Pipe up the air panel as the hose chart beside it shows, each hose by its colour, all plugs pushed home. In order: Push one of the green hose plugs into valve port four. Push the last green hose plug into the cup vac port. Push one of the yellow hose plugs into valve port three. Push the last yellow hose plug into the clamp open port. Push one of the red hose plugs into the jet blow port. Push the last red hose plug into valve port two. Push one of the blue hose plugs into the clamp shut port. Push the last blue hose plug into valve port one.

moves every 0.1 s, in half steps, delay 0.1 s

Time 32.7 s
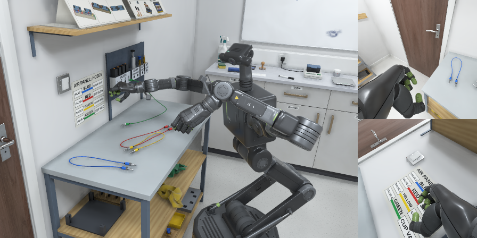C523 R416652658433574498429435473014t517527606i517568607m506543574r490540566l479539559e513645728 L508628523471588538580500560013t517473606i517433607m506456574r490460566l478461559e611610486

R528588544429558455500e507518504
R532586545432564460500e507518504
R536582546435566463500
R539580547439572466500
R541574548443574471500
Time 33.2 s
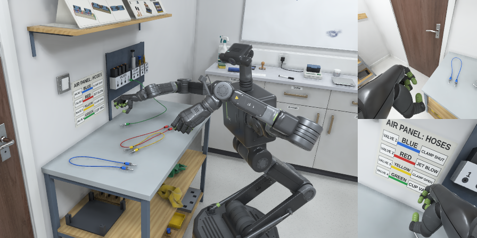C523 R423674668457587478415469543014t517527606i517568607m506543574r490540566l479539559e515650730 L508628523471588538580500560013t517473606i517433607m506456574r490460566l478461559e610611486

R544570546451574475500
R539560541461564482500
R524540527477540492500
R509524513492516500500
R499510504499502504500
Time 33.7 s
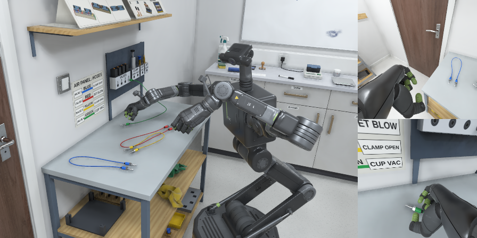C523 R431688677457585470444501583014t517527606i517568607m506543574r490540566l479539559e517654730 L508628523471588538580500560013t517473606i517433607m506456574r490460566l478461559e610611486

R500506500
R500502500
hold
hold
hold
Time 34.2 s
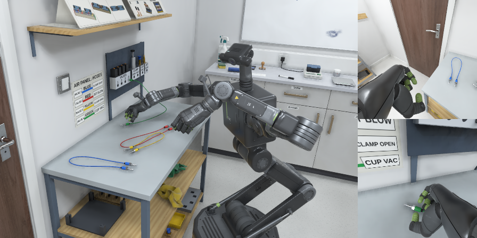C523 R431690677456585470444500583014t517527606i517568607m506543574r490540566l479539559e517654730 L508628523471588538580500560013t517473606i517433607m506456574r490460566l478461559e610611486

hold
hold
R502496499
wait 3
R496510507500502502500
R492522515e501498502
R491534518
R492532516
R498530508
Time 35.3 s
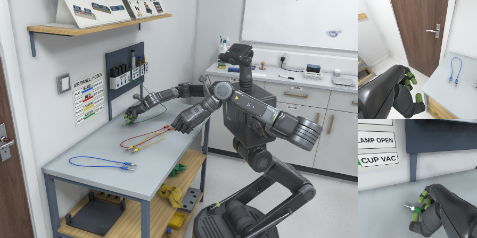C523 R429694679455584471445500583014t517527606i517568607m506543574r490540566l479539559e518655731 L508628523471588538580500561013t517473606i517433607m506456574r490460566l478461559e610611486

R500524502
R502514500
R502506500
hold
Rt500503500i500498500
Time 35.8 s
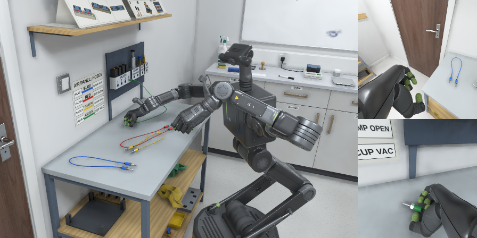C523 R429699680455585471445500583014t517527606i517568607m506543574r490540566l479539559e518656730 L508628523471588538580500561013t517473606i517433607m506456574r490460566l478461559e610611486

Rt500505500i500495500
hold
Ri500495500
Ri500495500
Rt500501500i500495500
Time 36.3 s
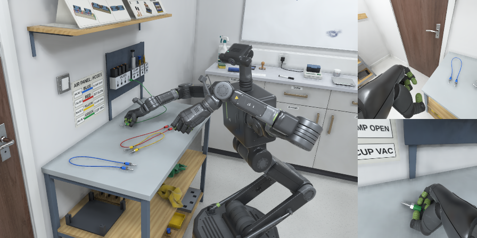C523 R429699680455585471445500583006t517532606i518562608m506543574r490540566l479539559e518656730 L508628523471588538580500560013t517473606i517433607m506456574r490460566l478461559e610611486

Rt500502500i500495500
Rt500503500i500495500
Rt500499500i500499500
Rt501503498i501497498m500500499r500500499l500501499
Rt501507496i501494495m500500497r500500497l501500497
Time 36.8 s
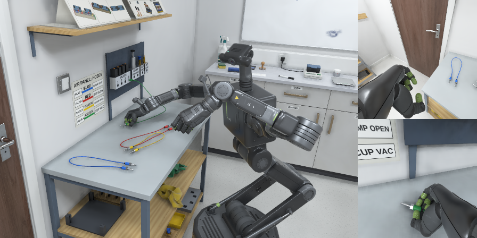C523 R429699680455585471445500583004t517532606i518558608m506543574r490540566l479539559e518656730 L508628523471588538580500560013t517473606i517433607m506456574r490460566l478461559e610611486

Rt501509496i501492495
Rm500500497r500500497l501501497
Rt501508496i502491496m500500497r500500497l501500497
R502474500m500500497r500500497l500500498
R502432500m500500497r500500497l500500498
R500394500t501508496m500500497r500500497l500500498
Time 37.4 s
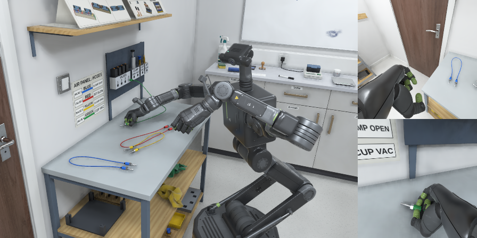C523 R429696680456585470445500583001t518534606i519557608m506544569r491540561l479539554e518655731 L508628523471588538580500560013t517473606i517433607m506456574r490460566l478461559e610611486

R502388500
R502410500m500500497r500501498l500501498
R502450500
hold
Rm500501498r499501499l500501499
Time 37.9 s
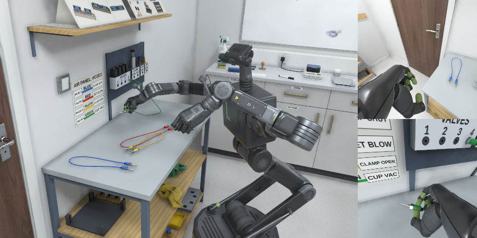C523 R429677680455585471445500583001t518534606i519557608m506544565r491541558l479540552e517651731 L508628523471588538580500560013t517473606i517433607m506456574r490460566l478461559e610611486

hold
hold
Rr500501499l500501500
R506490508
R516472525e518478519
R532452554
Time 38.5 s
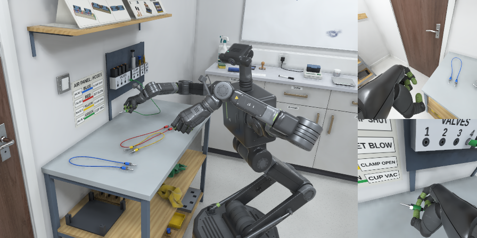C523 R429677680456585471445500583002t518534606i519557608m506545563r490542556l478542551e518650732 L508628523471588538580500560013t517473606i517433607m506456574r490460566l478461559e610611486

R552436586
R565434610500506500500
R571436619500516500500
R572442622500530498500
R570444621500546498500
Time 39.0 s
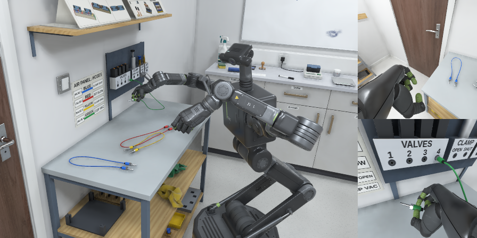C523 R441663703453584474450500587002t518534606i519557608m506545563r490542556l478542551e537638745 L509628523471588538580500560013t517473606i517433607m506456574r490460566l478461559e611611486

R567446625500560498500
R565448626500566498500t501509496i501490495r500501499
R560452629500568498500
R557454632500568500500
R548456634500566500500
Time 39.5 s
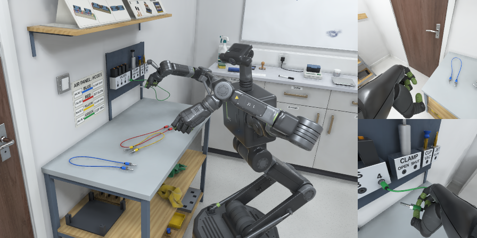C523 R456651734447585498496500600002t518534606i519557608m506545563r490543556l478542551e547633749 L509628523471588538580500560013t517473606i517433607m506456574r490460566l478461559e610611486

R538458634500564498500
R519464627500554498500
R498474611500536498500
R482484586502518500500
R476492554502508500500
